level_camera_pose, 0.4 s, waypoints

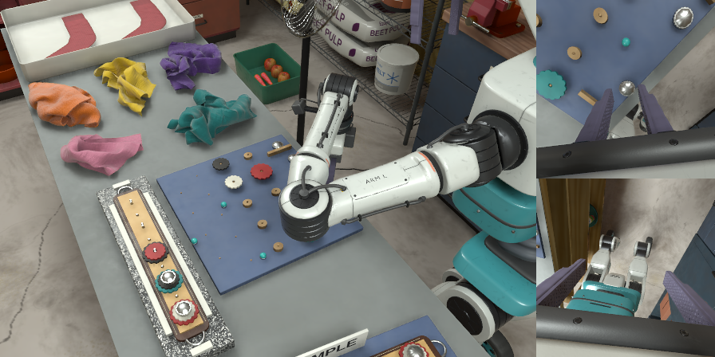R 420 643 1158, 6 95 -31, 83 12 54, 128. L 147 860 856, -1 100 0, 20 0 98, 41. Base. Camera 923, 0 71 71, 100 0 0
R605661539506595469583512554128 L537715464499600500520500598041 B500500500

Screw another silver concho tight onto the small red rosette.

L538724464500600500519500598041
